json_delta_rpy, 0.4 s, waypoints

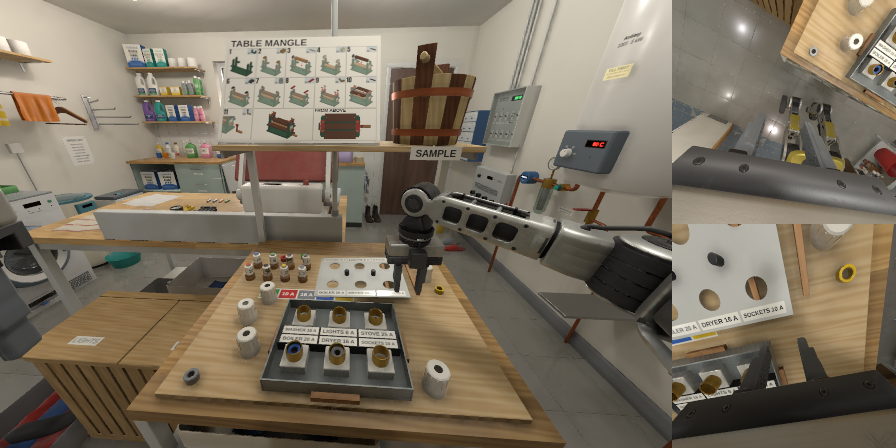R 512 -258 84, 0 0 -100, -24 -97 0, 38. L 305 242 266, 0 1 -100, 0 -100 -1, 50. Base. Head -11 23. Camera 131 -17 423, 90 -17 -40, -19 -98 0

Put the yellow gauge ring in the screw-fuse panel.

{"right": {"position": {"x": 42.6, "y": -123.6, "z": -14.3}, "rotation": {"roll": -0.2, "pitch": -0.1, "yaw": 0.0}}, "left": {"position": {"x": 0.0, "y": 0.0, "z": -0.1}}}
